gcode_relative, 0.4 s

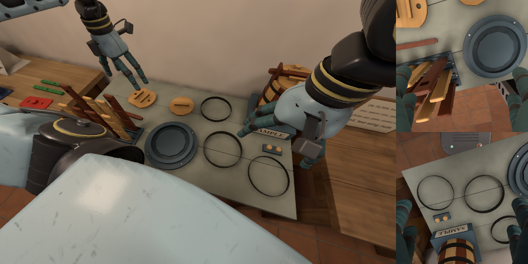R 302 -35 378, 0 0 -100, 0 100 0, 112, tips 19 -66 131, 19 66 131, -19 66 131, -19 -66 131. L 314 445 339, 0 0 -100, 0 -100 0, 112, tips 19 66 131, 19 -66 131, -19 -66 131, -19 66 131. Base. Head 32 59. Camera 110 36 627, 43 27 -86, 52 -85 0

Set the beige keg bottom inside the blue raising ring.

T1 G91 G1 X2.7 Y3.3 Z-0.7 A-0.2 B0.1 C0.0 S111.7
T2 G91 G1 X2.5 Y3.2 Z-2.2 A-0.2 B0.1 C0.0 S111.7
M100 (base) -0.6 -0.5 0.0
